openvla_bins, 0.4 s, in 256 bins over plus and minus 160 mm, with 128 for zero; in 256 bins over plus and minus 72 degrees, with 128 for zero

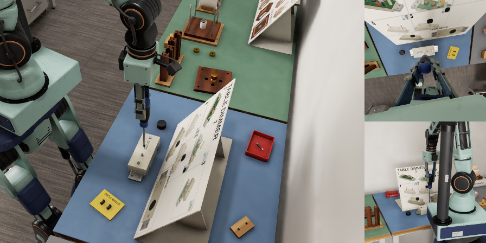R -103 -38 892, -8 65 75, -16 74 -65, 31. Base. Camera 1750, 7 -65 -76

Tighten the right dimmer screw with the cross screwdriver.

122 145 113 134 78 71 0 128 128 128
